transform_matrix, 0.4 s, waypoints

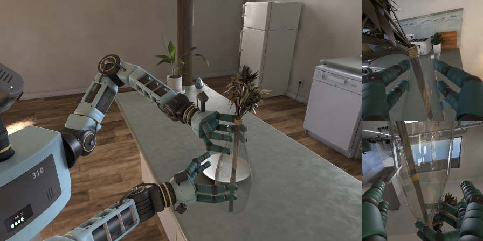R 552 239 1105, 70 71 11, -72 68 13, 112, tips 19 -66 131, 19 66 131, -19 66 131, -19 -66 131. L 583 262 1211, 90 -42 -9, -43 -89 -16, 36, tips 19 25 130, 19 -26 131, -19 -31 131, -19 31 131. Camera 689 -335 1542, -35 83 -43, 92 39 0
right matrix: -0.013 -0.718 0.696 0.552 0.172 0.684 0.709 0.239 -0.985 0.129 0.114 1.105; gripper: 0.112; thumb: 0.019 -0.066 0.131; index: 0.019 0.066 0.131; middle: -0.019 0.066 0.131; ring: -0.019 -0.066 0.131
left matrix: 0.016 -0.430 0.903 0.583 -0.185 -0.888 -0.420 0.262 0.983 -0.160 -0.094 1.211; gripper: 0.036; thumb: 0.019 0.025 0.130; index: 0.019 -0.026 0.131; middle: -0.019 -0.031 0.131; ring: -0.019 0.031 0.131

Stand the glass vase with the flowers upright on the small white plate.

right matrix: -0.012 -0.719 0.695 0.500 0.173 0.683 0.710 0.187 -0.985 0.128 0.116 1.107
left matrix: 0.011 -0.424 0.905 0.569 -0.163 -0.894 -0.417 0.311 0.987 -0.143 -0.079 1.212; gripper: 0.021; thumb: 0.019 0.004 0.123; index: 0.019 0.005 0.118; middle: -0.019 0.002 0.119; ring: -0.019 0.000 0.120
